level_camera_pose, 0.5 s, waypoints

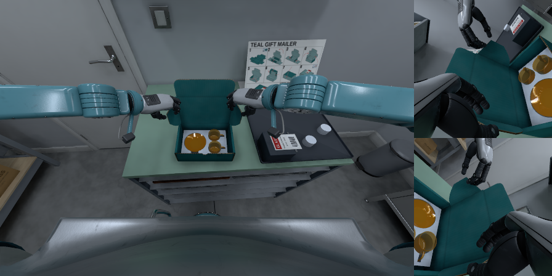R 112 356 358, 0 92 39, -83 -22 51, 30, tips 15 25 124, 21 70 125, 4 71 125. L -138 370 353, 0 91 42, -87 21 -44, 30, tips 15 -25 124, 21 -70 125, 4 -72 125. Base. Head 0 56. Camera 584, 0 83 56, 100 0 0
R528589339500592539417478551030t500500500i500500500m500500500 L465592338500591542413521456030t500500500i500500500m500500500 B500500500 E500500

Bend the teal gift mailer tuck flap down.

R513568340495596528461473588035t500497501i500502500m500501500 L467612323502581558400505497036t500504500i500499501 E501499
